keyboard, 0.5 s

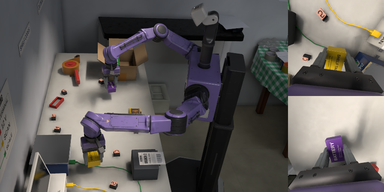R -123 1042 1604, -1 100 0, -95 -1 -31, 44. L -148 1043 1010, 0 100 0, -95 0 -31, 54. Base. Camera 1971, 4 57 82, 100 -7 0

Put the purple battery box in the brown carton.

R> d1 r99 x11 L> r99 x11
